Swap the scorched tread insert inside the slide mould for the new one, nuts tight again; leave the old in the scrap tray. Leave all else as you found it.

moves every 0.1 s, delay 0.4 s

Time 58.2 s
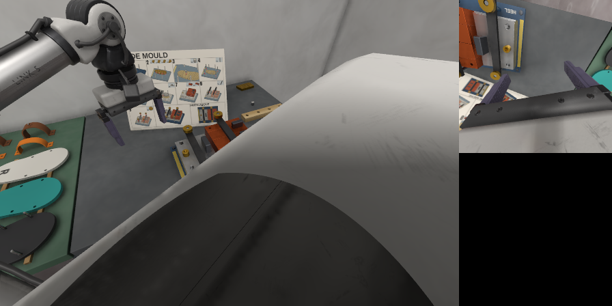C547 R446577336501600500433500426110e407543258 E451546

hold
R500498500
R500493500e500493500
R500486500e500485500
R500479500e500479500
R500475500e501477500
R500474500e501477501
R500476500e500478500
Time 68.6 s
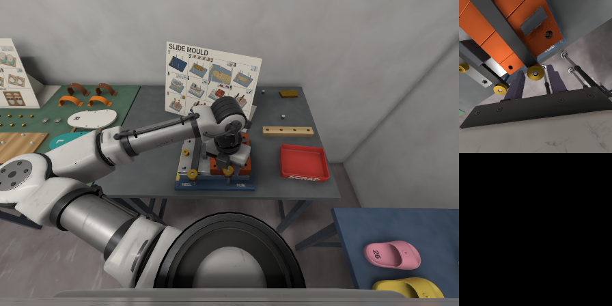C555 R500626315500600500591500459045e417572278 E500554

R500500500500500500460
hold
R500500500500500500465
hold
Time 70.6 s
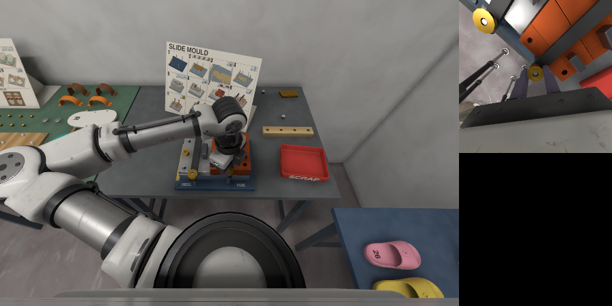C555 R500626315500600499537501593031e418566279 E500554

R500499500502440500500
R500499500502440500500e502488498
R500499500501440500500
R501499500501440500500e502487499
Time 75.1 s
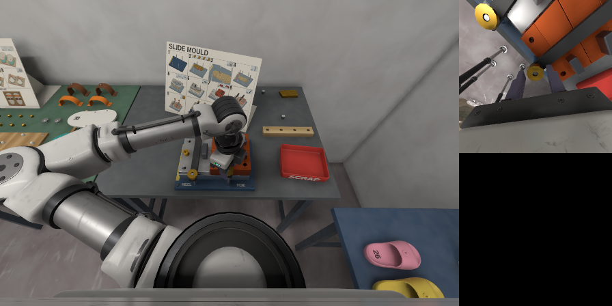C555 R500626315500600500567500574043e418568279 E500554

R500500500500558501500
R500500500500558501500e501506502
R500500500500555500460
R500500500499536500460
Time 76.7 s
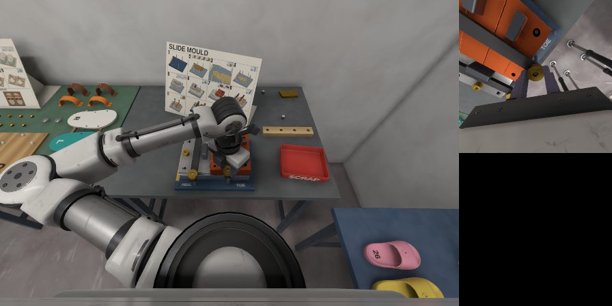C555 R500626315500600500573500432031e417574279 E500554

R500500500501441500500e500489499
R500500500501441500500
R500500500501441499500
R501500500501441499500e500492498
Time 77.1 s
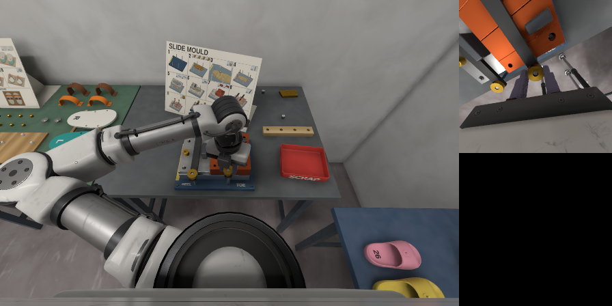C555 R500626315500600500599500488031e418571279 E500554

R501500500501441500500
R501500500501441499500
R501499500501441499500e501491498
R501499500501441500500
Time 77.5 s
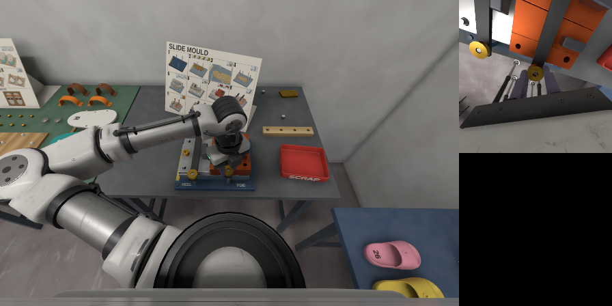C555 R500626315500600500574501567031e418568279 E500554

R501499500501441500500
R501499500501441500500e501489499
R501499500502441500500
R501499501502441500500e501488498
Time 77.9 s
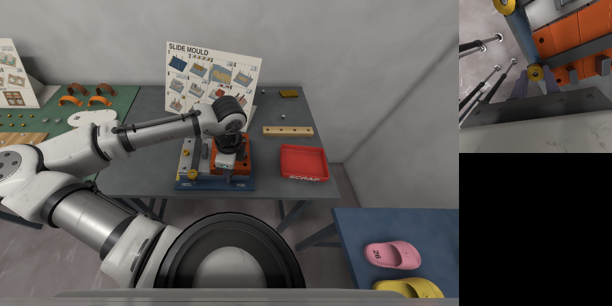C555 R500626315500600499499501600031e418564278 E500554

R501499501501442500500
R501499501501442500500e502487499
R500499501501441500500
R500499501501441500500
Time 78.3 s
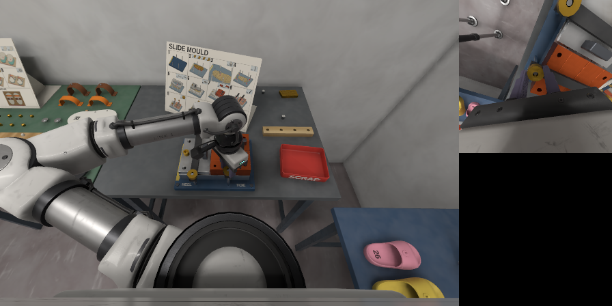C555 R500626315500600499425500566031e418560278 E500554

R500499501501441500500e504485499
R500499501501441500500
R500499501501441500500
R500499501501441500500e504485498
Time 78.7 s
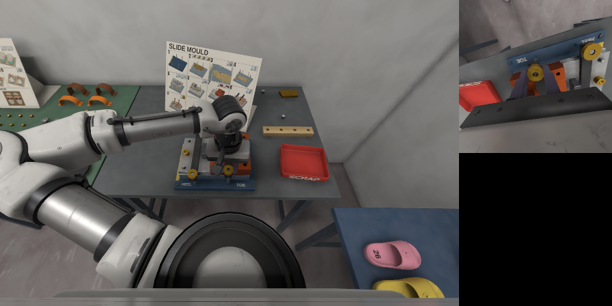C555 R500626315500600499401500487031e419556277 E500554

R500499501501441501500
R500499500501445501512
R500499500501464500500
hold
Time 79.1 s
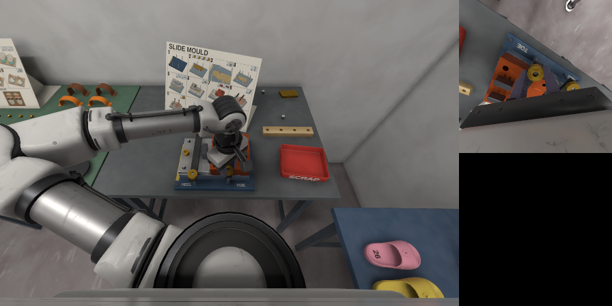C555 R500626315501600499444500417031e420550276 E500554

hold
hold
hold
R500500500500504500500
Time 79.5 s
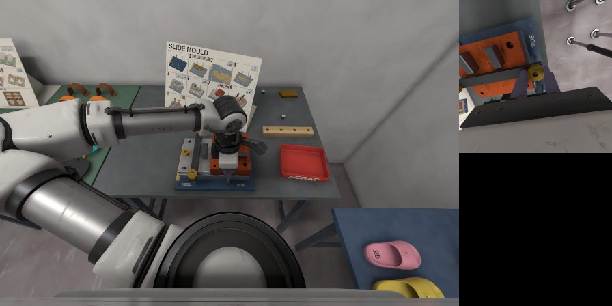C555 R500626315500600499503499400032e421546276 E500554

R500500500500523501500e500503502
R500500500500545501500
R500500500500557500500e497512501
R500500500499559500500
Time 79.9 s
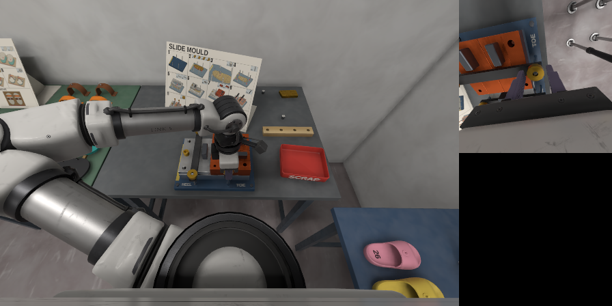C555 R500625315500600500503500400043e421547276 E500554

R500500500499558501500
R500501500500558501500e497513502
R500501500500559500500
R500500500500559500500e498511500
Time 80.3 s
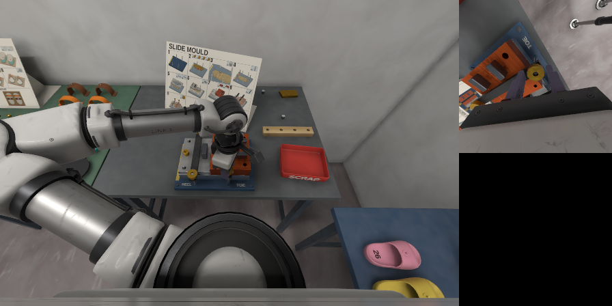C555 R500625315500600500443500418043e420551277 E500554

R500500500499559500500
R500500500500559501500
R500500500500559501500e499510502
R500500500500559501500
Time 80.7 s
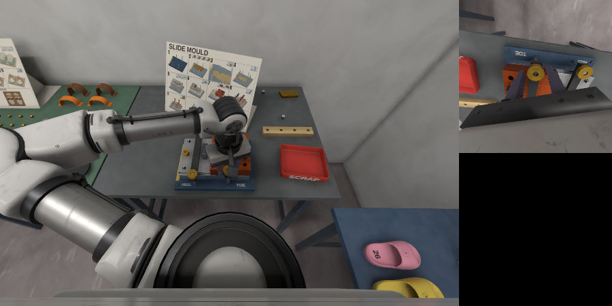C555 R501626315500600500401500488043e419557277 E500554

R500500501499559500500e500508502
R500500500499559500500
R500500500500558500500
R500500500500558500500e500508501
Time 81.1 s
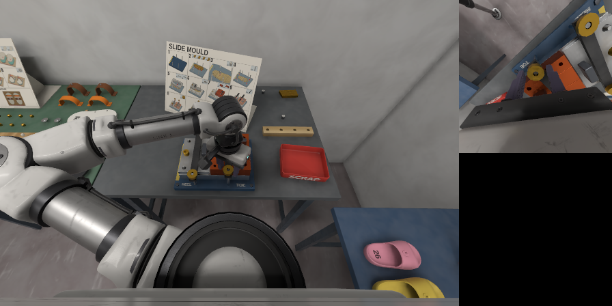C555 R500625315500600500425500566043e418561278 E500554

R500500500500559501500
R500500500500559501500
R500501500500559500500e498508499
R500501500500559500500
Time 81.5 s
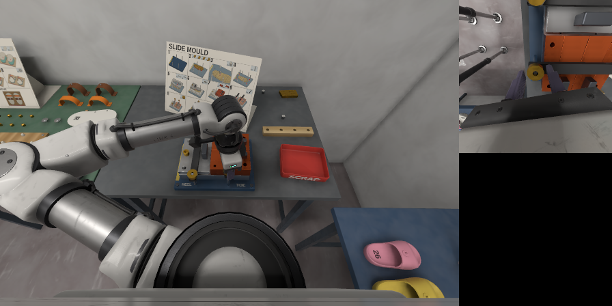C555 R500625316500600500499500600043e418565278 E500554

R500500500500559500500
R500500500500559501500e501508502
R499500500500559501500
R500500500499559500500e499506500
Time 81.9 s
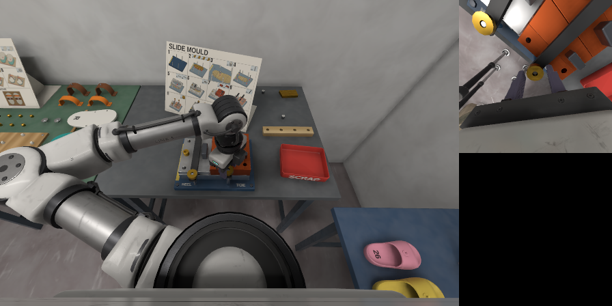C555 R500626316500600500575500567043e417569278 E500554

R500500500499558500500
R500500500500555501460
R500500500500535500460
R500500500500514500460
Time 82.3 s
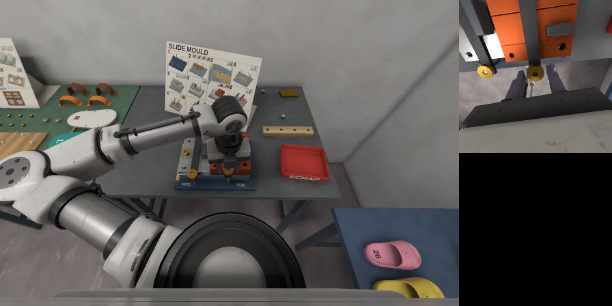C555 R500625315500600500599500488043e417572279 E500554

R500500500500502500460
hold
hold
hold
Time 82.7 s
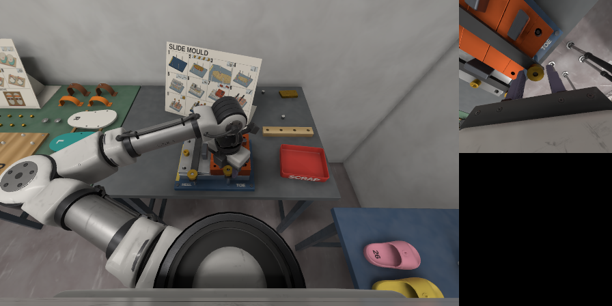C555 R500626316500600500574500432033e417575279 E500554

hold
R500500500500477500500e499494499
R500500500500453500500
R500500500500442500500e499491499
R500500500500441500500
R500500500501441500500e501492500
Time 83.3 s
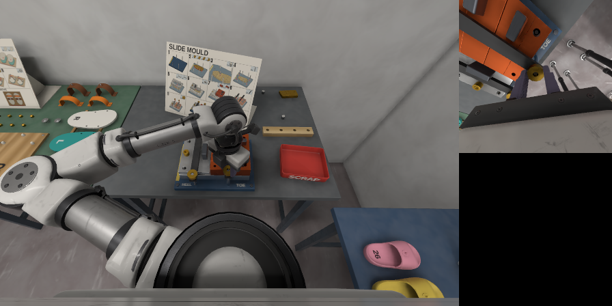C555 R500626316500600500575500434031e418574279 E500554

R500500500501441500500
R501500500501441500500e499491499
R501500500501441500500
R501500500501441499500e499490497
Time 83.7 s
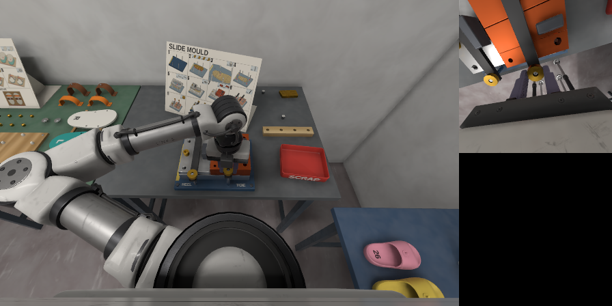C555 R500626316500600500600500510031e418570279 E500554

R501500500501441499500
R501500500501441500500
R501500500501441500500e500492499
R501500500501441500500e501489499
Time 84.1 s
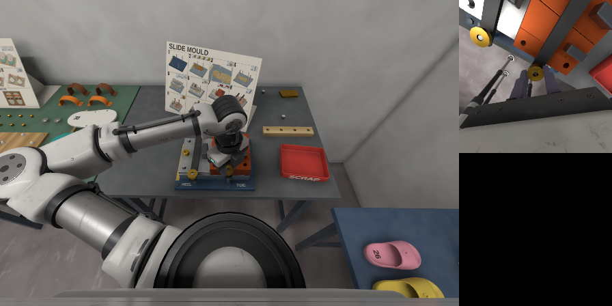C555 R500625316500600500559501581031e418567278 E500554

R501500500501441500500
R501500501502442500500e500489498
R501500501502442500500
R501499501502441500500e502485498
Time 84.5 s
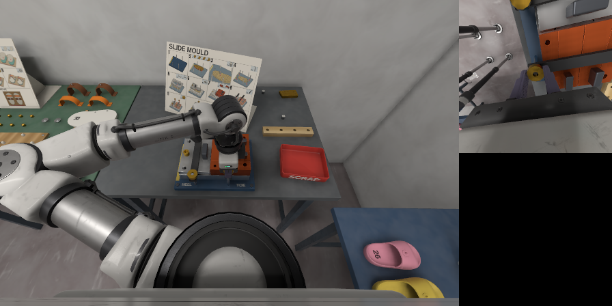C555 R500626315500600499478501598031e418563278 E500554

R501499501501441500500
R501499501501441500500
R500499501501441500500e503487499
R500499501501441500500
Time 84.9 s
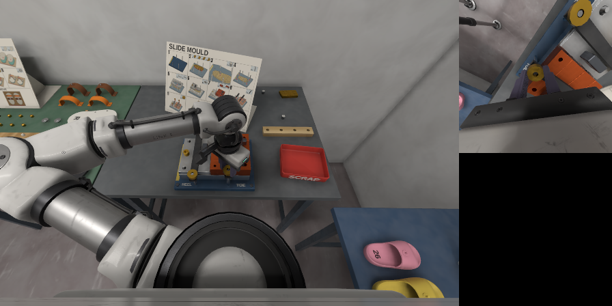C555 R500626315500600499413500549031e418559277 E500554

R500499501501441500500e503485498
R500499501501441500500
R500499501501441500500e504484498
R500499501501441500500
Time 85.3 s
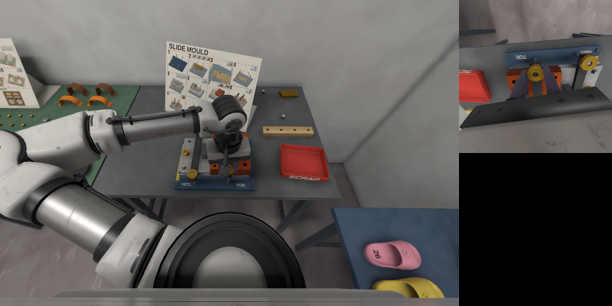C555 R500625315500600499406500467031e419554277 E500554

R500499501501445500512
R500499500501465501500
R500499500501486501500
hold
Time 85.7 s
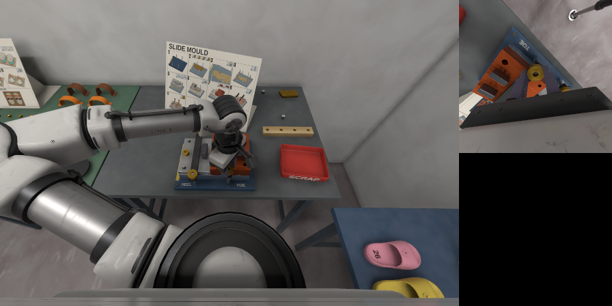C555 R500625315500600499462500407031e421548276 E500554

R500500500500504500500e500498499
R500500500500524500500e499503500
R500500500500545500500
R500500500500556500500
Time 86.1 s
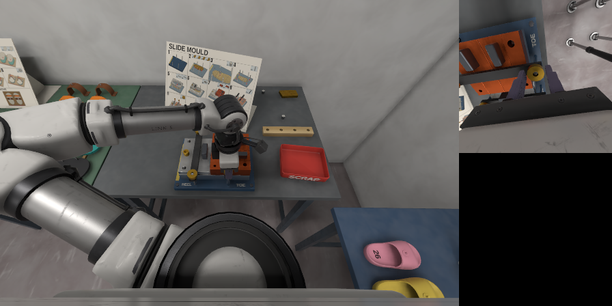C555 R500625315500600500504500400043e421546276 E500554

R499501500500558500500e496514500
R500501500500559501500
R500500500500559501500
R500500500499559501500e498512503
